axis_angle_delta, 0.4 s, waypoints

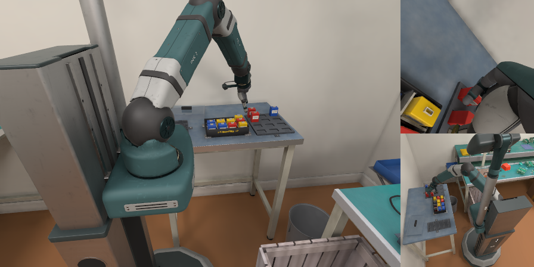R 439 524 85, 21 -20 -96, 22 96 -15, 22, tips 15 21 124, 15 73 126, 6 43 72. Base. Camera 148 -422 497, 5 87 -49, 100 -8 -3

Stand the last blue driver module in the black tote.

position: 15.5 5.7 0.4; rotation: 0.43 -0.84 -0.32 7.7; gripper: 2.3; thumb: 0.0 -0.1 0.0; index: 0.0 0.0 0.0; middle: 0.0 0.0 0.2
base: 0.0 0.0 0.0
